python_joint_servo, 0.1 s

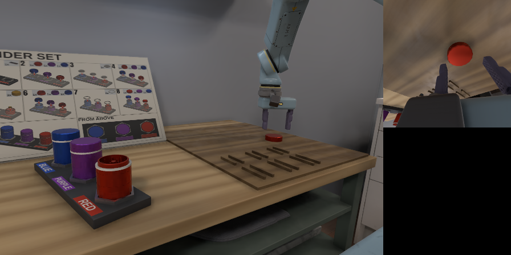R joints 2 48 -24 93 11 53 -24, 594 -166 54, 0 1 -100, -45 -89 0, 63. Torso joints 505. Base. Camera 73 430 206, 83 -51 -21, -52 -85 2
arm.servo_j([0.041, 0.832, -0.411, 1.620, 0.196, 0.918, -0.421])
arm.gripper.move(0.063)
torso.move(0.505)
base.move(0.000, 0.000, 0.000)

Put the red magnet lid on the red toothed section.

arm.servo_j([0.045, 0.853, -0.402, 1.620, 0.212, 0.892, -0.418])
